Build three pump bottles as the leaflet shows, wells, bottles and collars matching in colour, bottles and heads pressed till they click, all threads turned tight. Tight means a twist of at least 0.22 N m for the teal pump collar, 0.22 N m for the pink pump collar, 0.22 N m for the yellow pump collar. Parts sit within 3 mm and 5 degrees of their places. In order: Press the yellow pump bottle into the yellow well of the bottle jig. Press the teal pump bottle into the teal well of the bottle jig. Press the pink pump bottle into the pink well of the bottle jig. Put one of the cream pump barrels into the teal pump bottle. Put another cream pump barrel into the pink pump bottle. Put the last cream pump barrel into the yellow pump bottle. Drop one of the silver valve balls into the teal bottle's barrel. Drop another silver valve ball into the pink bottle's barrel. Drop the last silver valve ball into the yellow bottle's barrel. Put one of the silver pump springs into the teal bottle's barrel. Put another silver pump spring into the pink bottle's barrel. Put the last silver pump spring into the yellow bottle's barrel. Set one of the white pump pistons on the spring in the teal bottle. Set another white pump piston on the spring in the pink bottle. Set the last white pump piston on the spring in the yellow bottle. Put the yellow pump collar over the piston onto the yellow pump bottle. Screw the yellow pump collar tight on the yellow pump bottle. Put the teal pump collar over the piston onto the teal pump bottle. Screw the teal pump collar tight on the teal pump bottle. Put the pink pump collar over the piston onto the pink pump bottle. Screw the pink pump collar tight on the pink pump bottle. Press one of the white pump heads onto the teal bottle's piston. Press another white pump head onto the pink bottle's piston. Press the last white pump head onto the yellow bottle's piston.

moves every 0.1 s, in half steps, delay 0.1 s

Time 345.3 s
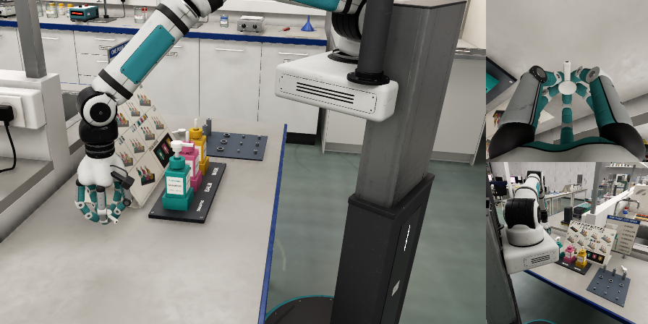C525 R424635464498600501401498512024t500481645i519494645m512517646r488516646l482494646e496507499

R500452598504482502500
R507452597502482501500
R514452596502482501500i464512470m476469468r524469469
R522452594504482502500
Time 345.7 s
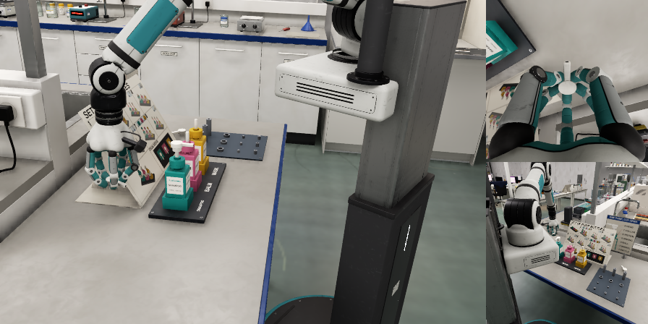C525 R424623488496600501400496496024t500481645i519494645m512517646r488516646l482494646e497493511

R530452591504482502500
R538450589502482501500
R548450585502482501500
R555452580501482503500
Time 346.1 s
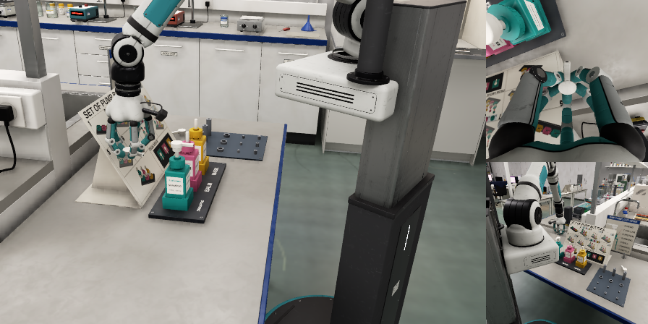C525 R430613508494600502402495482024t500481645i519494645m512516646r488516646l482494646e503479522

R562452574502482501500
R568454573502482501500
R571456570502482501500
R574460569502482501500
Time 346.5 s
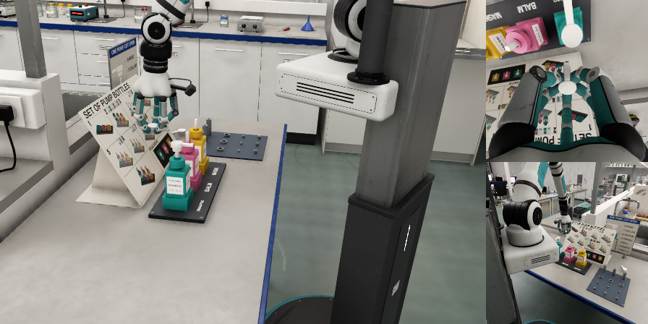C525 R444603525492600501406493468024t500481645i519494645m512516646r488516646l482494646e514465531

R576468570502482501500
R572482568502484501500
R551506553502486501500
R529524534502490501500
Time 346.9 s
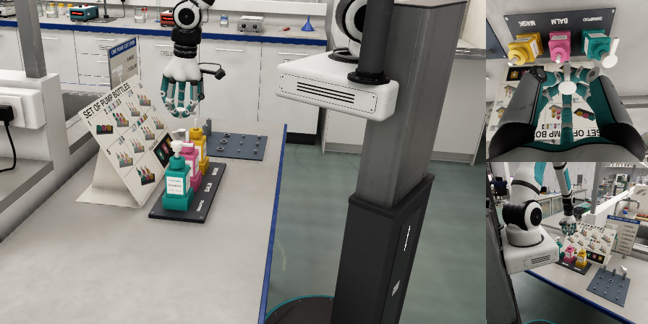C525 R458597539491600501410492457024t500481645i519494645m512516646r488516646l482494646e527455538

R515520515502494501500
R507506504500498500500
hold
Rm475469468r525470468
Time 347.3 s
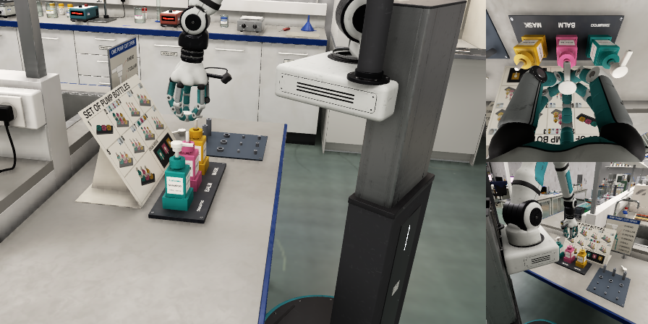C525 R461601543490600501413492452024t500481645i519494645m512516646r488516646l482494646e526455540

R504500502
R507512499502502508500
R512526499503504515500
R512530499501502514500
R510526499501502510500
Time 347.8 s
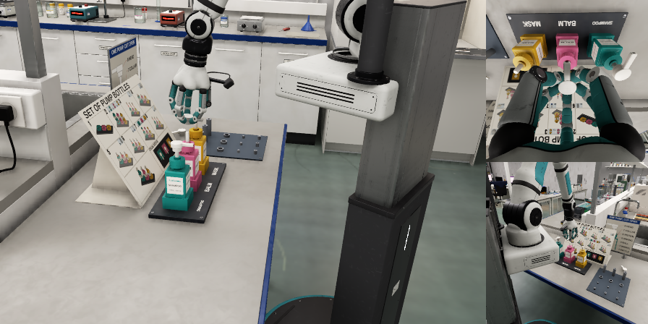C525 R462604543485599502412487453024t500481645i519494645m512516646r488516645l482494645e526456540

R505522498502500505500
R503516499501500503500
R499508502
R498502504
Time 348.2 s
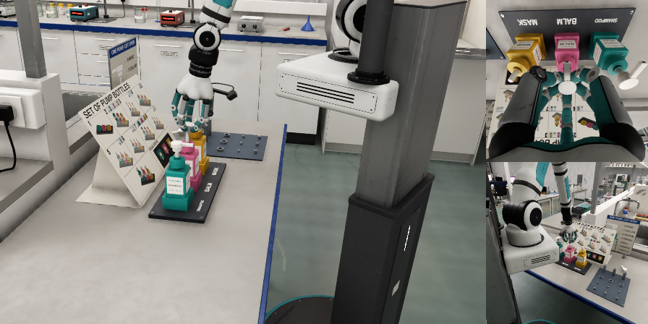C525 R463610543480598503413483454024t500481645i519494645m512516646r488516645l482494645e523458540

R496500503498500492500
R496500503498500483500
R497500501497500480500
R498500499497500480500
